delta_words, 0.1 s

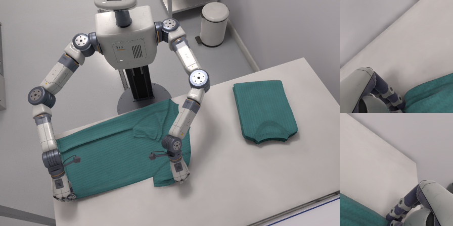R -511 1291 237, 7 98 -17, 21 -18 -96, 0, tips 15 41 124, 23 52 126, 8 52 126, -13 47 122, -28 49 109. L -12 1316 325, 1 100 -1, -32 2 95, 0, tips 15 -37 125, 21 -51 126, 5 -49 127, -13 -47 122, -27 -49 110. Base. Camera 1333, -3 89 46, 100 4 0

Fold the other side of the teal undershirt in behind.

R down 1 near 1t506538478i496475488m497487493r500501500l500500500 L up 1 away 1 tipaway 0t503473489i500512495m500509496r500500500l500500500 B500500500
